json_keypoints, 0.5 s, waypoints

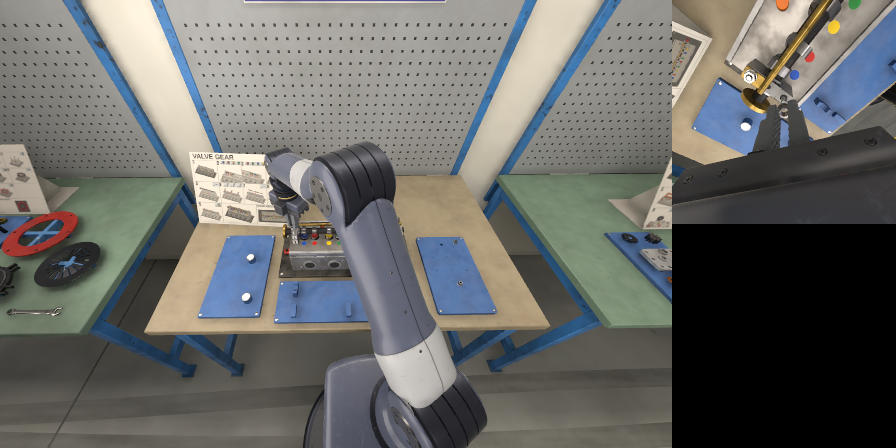R 538 293 204, 0 0 -100, -56 -83 0, 12. Base. Head 0 48. Camera 20 155 778, 67 0 -74, 0 -100 0
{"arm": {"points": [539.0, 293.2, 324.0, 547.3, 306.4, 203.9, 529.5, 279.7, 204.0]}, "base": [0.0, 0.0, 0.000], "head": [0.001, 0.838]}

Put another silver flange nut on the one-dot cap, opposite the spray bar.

{"arm": {"points": [539.1, 293.2, 312.1, 544.0, 301.4, 192.0, 532.7, 284.3, 192.1]}, "head": [0.000, 0.837]}
